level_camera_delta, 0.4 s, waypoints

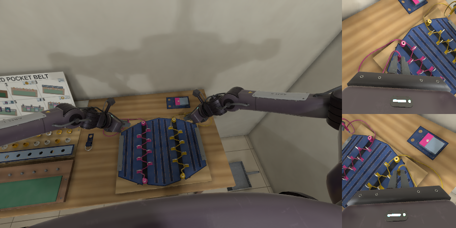R 83 654 430, -51 82 26, 62 13 78, 8. L -220 656 393, 43 82 38, 77 -11 -63, 8. Base. Camera 1591, 0 82 57, 100 0 0

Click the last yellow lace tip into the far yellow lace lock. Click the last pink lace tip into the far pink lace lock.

R458512522525487517492 L546513532526511489492 B500500500
